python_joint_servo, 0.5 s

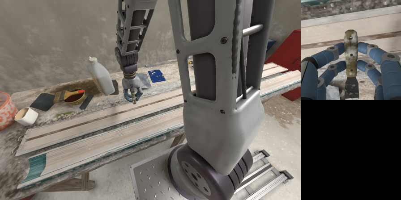R joints -14 21 124 2 37 -71, 718 107 120, -2 1 -100, 12 99 1, 16, tips 19 -15 146, 18 17 147, -18 16 147, -18 -15 146. Torso joints 371. Base. Camera 299 162 560, 62 -24 -75, -36 -93 0
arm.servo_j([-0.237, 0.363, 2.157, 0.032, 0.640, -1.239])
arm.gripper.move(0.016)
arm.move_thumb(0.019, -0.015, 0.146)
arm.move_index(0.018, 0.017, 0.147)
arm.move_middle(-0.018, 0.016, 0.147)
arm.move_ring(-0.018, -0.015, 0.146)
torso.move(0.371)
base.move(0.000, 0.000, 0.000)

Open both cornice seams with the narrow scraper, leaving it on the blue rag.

arm.servo_j([-0.096, 0.453, 2.032, 0.026, 0.677, -1.374])
arm.gripper.move(0.001)
arm.move_thumb(0.019, 0.004, 0.137)
arm.move_index(0.018, -0.014, 0.131)
arm.move_middle(-0.018, -0.012, 0.133)
arm.move_ring(-0.018, 0.014, 0.131)
